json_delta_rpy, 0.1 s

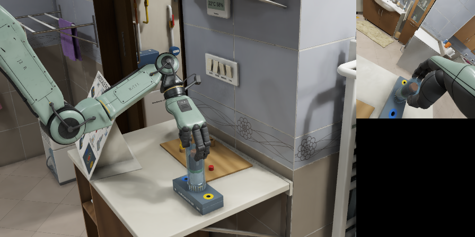R 564 -91 172, 1 0 -100, -9 -100 0, 51, tips 17 19 149, 31 89 150, 8 90 150, -14 52 68. Base. Camera 6 -1056 753, 43 81 -39, 87 -49 -7

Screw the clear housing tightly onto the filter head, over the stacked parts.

{"arm": {"position": {"x": -0.2, "y": -0.4, "z": -0.3}, "rotation": {"roll": -0.2, "pitch": 0.1, "yaw": 4.1}, "thumb": {"thumb_x": -0.2, "thumb_y": -1.8, "thumb_z": 0.0}, "middle": {"middle_x": -0.1, "middle_y": 1.1, "middle_z": 0.0}}}
